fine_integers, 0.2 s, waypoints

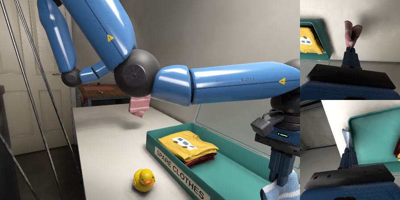R 521 -518 945, 2 -6 -100, 0 100 -6, 3. L 478 134 1030, 23 -5 -97, 19 98 -1, 3. Base. Camera 120 -599 1169, 50 83 -22, 86 -50 6
52133,-51814,94522,54,31181,-955,327,47755,13377,102958,2723,28962,-433,256,0,0,0

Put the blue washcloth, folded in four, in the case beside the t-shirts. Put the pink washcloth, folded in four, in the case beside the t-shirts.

52094,-49647,93865,37,31222,-1571,586,47739,13378,102969,2726,28958,-436,512,1,-5,-2
